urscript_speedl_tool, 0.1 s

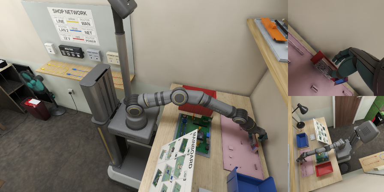R 605 762 431, 20 98 -6, 93 -21 -29, 27, tips 12 20 105, 20 59 105, 5 60 105. Base. Camera 839, -2 69 72, 100 3 0

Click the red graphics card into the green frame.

speedl(in_tool([-0.004, -0.012, 0.046, 0.00, 0.00, 0.00]), a=5)
rq_move(167)
set_thumb([0.000, 0.000, 0.000])
set_index([0.000, 0.000, 0.000])
set_middle([0.000, 0.000, 0.000])
set_base([0.000, 0.000, 0.00])
